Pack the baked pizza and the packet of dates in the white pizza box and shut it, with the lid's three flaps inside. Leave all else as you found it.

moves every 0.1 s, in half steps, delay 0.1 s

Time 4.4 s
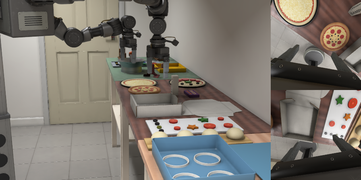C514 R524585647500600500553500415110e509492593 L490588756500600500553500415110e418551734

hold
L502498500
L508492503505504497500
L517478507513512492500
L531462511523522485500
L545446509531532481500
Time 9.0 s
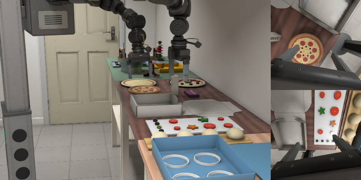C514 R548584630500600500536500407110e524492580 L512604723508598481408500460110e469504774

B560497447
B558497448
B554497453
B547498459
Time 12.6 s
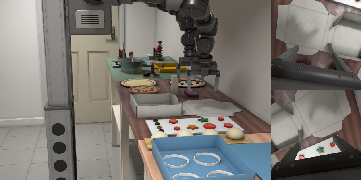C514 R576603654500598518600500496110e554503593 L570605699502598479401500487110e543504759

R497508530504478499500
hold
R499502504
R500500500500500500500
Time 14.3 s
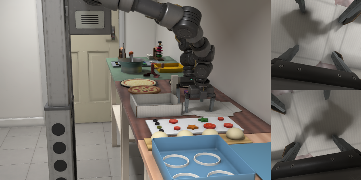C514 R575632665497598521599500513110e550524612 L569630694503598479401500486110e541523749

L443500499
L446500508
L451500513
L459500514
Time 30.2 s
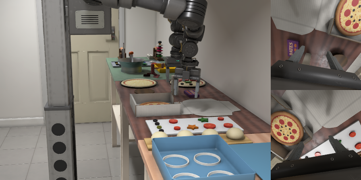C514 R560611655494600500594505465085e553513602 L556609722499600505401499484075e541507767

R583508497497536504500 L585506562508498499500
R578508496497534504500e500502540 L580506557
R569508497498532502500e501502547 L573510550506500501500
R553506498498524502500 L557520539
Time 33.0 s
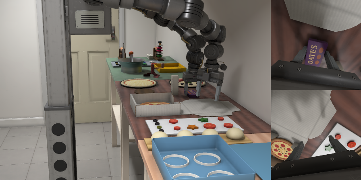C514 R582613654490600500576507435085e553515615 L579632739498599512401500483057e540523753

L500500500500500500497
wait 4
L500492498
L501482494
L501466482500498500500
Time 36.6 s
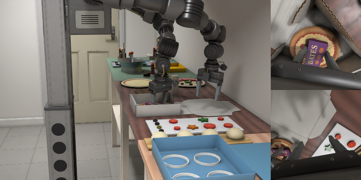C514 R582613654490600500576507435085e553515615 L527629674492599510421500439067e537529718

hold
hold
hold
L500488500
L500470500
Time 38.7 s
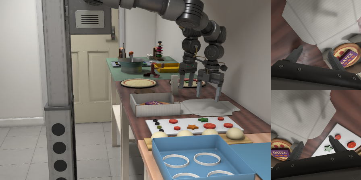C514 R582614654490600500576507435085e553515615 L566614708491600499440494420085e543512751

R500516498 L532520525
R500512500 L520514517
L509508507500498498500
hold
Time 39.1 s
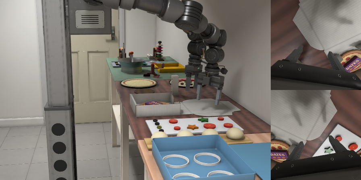C514 R583618653490600500576507435085e552518616 L574618714490600498444493418085e543515750

hold
hold
R500520500 L498520500
R498542500 L500540502
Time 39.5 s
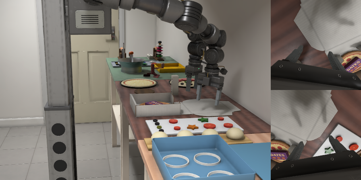C514 R583618653490600500576507435085e552518617 L574618714491600498444493417085e543516750

R498554500 L498552502
R502552500 L500550502
R500542502 L500542500
R498532502 L500532500500500502500
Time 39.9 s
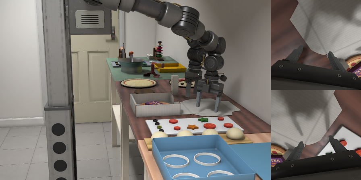C514 R583627653490600500576507435085e549525622 L574627714491600498444493417085e541522747

R500520500500504502500 L500520498499498504500
R500514502499506504500 L501514496499496504500
R501508506499504504500 L503506494499496504500
R501506508497504504500 L501506492
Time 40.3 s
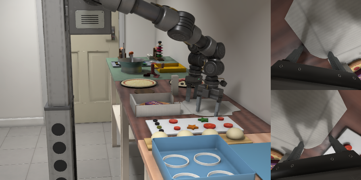C514 R582632654489599500575508434085e546529628 L574632714489599497446492416085e540526742

R500508514500502502500 L502508488500498502500
R497508518500500498500 L503508482498500498500
R495508519504498490500 L503508480500502490500
R496506515507498483500 L503506482499502482500
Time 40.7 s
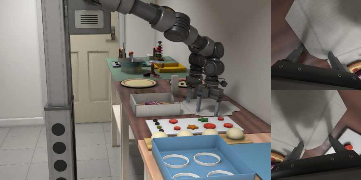C514 R582633655489599498573506432086e544530633 L574632713489599499448493415085e540527739

R498504516510496477500 L503504482498502475500
R498502516510496475500 L501500482496504473500e500494549
R497500518508494477500 L501500480496506475500e501492535
R495500517509492479500 L501500478497508479500
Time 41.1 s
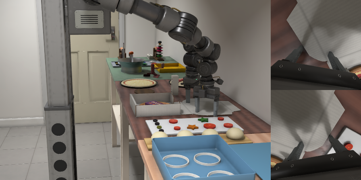C514 R582632655504600500573497432086e548529617 L575632713504600501447503415086e540526748

R495500519509488481500 L502500476497512479500
R492498523509482481500 L500498474497518479500
R492496527509474483500e504492474 L499496469495526481500
R489498531509466483500 L500496464495534483500
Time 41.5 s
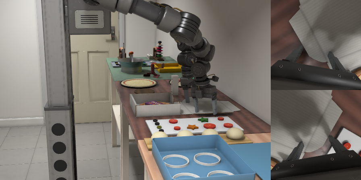C514 R582631656518598503574489434086e548529607 L575631713518598502446511417086e539524754

R488498539510458487500 L501498458492542485500
R487498546514454490500 L502498450490546486500
R487500555517454495500 L503498440485544490500
R486506561518458499507 L504504436483542495500
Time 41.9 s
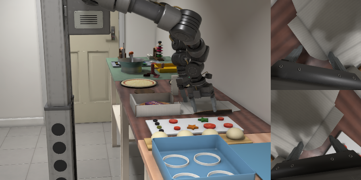C514 R581629656529595509583480448088e549526601 L574629712530595499433520428088e539523758

R488520551515466508500 L504518446484534501500
R494532527508478515500 L501532470489524508500
R497536504501490518500 L499536494494514515500
R500536486495496519500 L498536516499508518500e498504502
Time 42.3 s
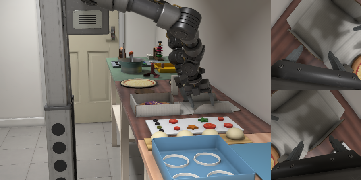C514 R580625664533592523590477463086e549525598 L575625703537592488424523440086e539521760

R505534466491498521500 L496534536504502523500e500498502
R507530457486500524500 L496530550506500527500e501494504
R509516457488500526500 L496518550506500529500e503484509
R507492467490500525500 L498496540502500527500
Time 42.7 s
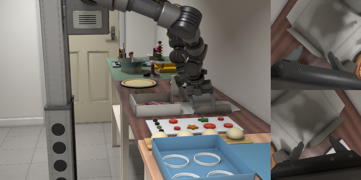C514 R581626656526595516591481464086e550523597 L573626711530595491421520442085e540518762

R508458475495498517500e513454494 L500460528499500522500
R501432480498498514500 L495432519499500518500
R494434487498498510500 L490434511498502512500
R495452493499500506500 L493454505499502508500
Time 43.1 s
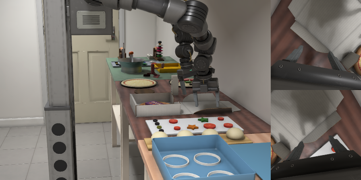C514 R583620652515598513593490465085e552516596 L574620716518598492420510441085e541511765

R498478498 L499480504
R504494501 L504494501
L502502500
hold
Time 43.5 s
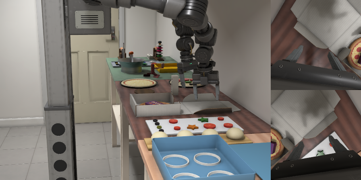C514 R582613651513598513593493465085e553512595 L573613716515598491419507442085e541507767

hold
hold
hold
L500502500
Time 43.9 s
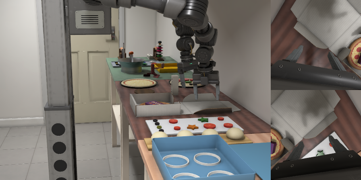C514 R582613651513598513593493465085e553512595 L573613716515598491419507442085e541507767

R500502500
hold
L498500500
hold
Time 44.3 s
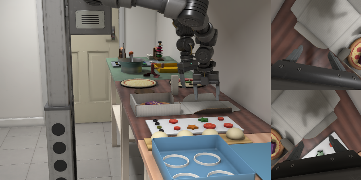C514 R582614651512598513593493465085e553512595 L573614716515599491419507442085e541507767

hold
R504504501502500500500 L486500496496502499460
R510504500506498499500 L467500491492506497460
R519506497511498496500 L440498484486510496460e483504546
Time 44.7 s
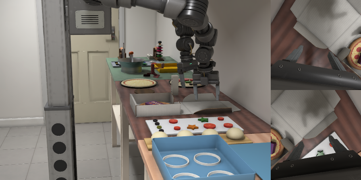C514 R582614651513598513593493465085e553512595 L572613716515598490419506442085e541507767

R525508496515496492500 L416496479481514495460e477506555
R527512496520496491500 L400496476477518494460
R531510495522496491500 L397498474475520492473
R533510495522496491500 L395498473475520492500
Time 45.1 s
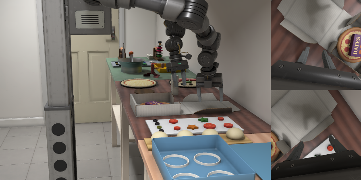C514 R587615651516596523594492467085e551515589 L557613712517596477414503450037e536509778

R533510495522496491500 L393496473475518494500e454538560
R531512495522496489500 L393496473475518494500e451542555
R531510495522496489500 L393496473475520494500
R531510493522496491500 L393494473475520494500
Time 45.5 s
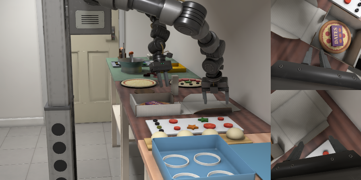C514 R593618650521590538594492468085e548519582 L535612707517589459408500461024e527517790

R533510495522496491500 L391494473475520494500
R533510495520496491500 L393494475475520492500e428558543
R531508495520496491500 L395496475475518492500
R531510495522496489500 L403500473477518494500
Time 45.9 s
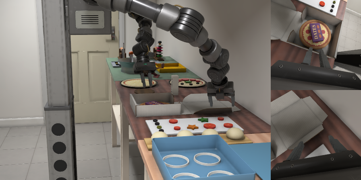C514 R600620649525582551595490470085e545525579 L514611701514580442403499475024e514528800

R531510493522496489500 L416506469479516495500
R531510493520496491500 L441516462485512496500
R529508494519496493500 L465526462
R523506496515496494500 L489526468496502499500
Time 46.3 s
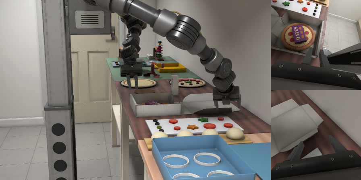C514 R606622647528572563595488471085e542531580 L496612695510571430401500485024e502540803

R515504496509498495500 L499520478
R506502499505500497500 L502510488
hold
hold
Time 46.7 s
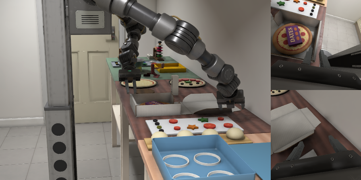C514 R610623647529567569595488472085e541535582 L495616690510569429401500486024e502545799

L500500500
hold
hold
hold
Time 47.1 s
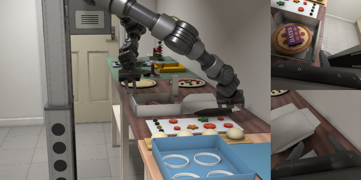C514 R609623647529566569595487472085e541536582 L495616690510569429401500486024e502545799

R502498500 L502500500e509494497
hold
R502500500
hold
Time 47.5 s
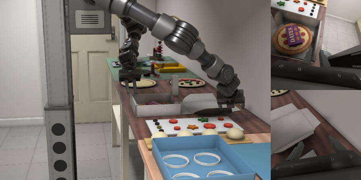C514 R610622647529566569595487472085e541535582 L496616690510569429401500486024e503544798

hold
hold
R498504502 L499506494
R497510504 L500514486500502500500
R497518506 L503522478
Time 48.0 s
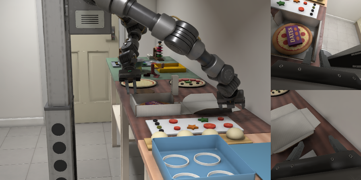C514 R610623647529566569595487472085e541536583 L496617690510569429401500486024e503545798

R499522506 L504526472500500500497
R499522506 L504526474500500500497
R499516508 L503520478500500498497
R498512510 L500514486500500498497
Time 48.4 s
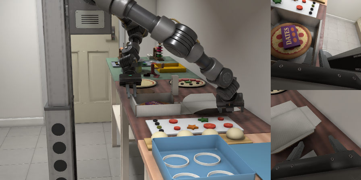C514 R610627648529566569595487472085e540539586 L496622685509569429401500487021e504549793

R498508510 L499508492
R498504510502500500500 L501504496500500500497
R496498514502498500500
R496486515502496502500 L500500500500500500497
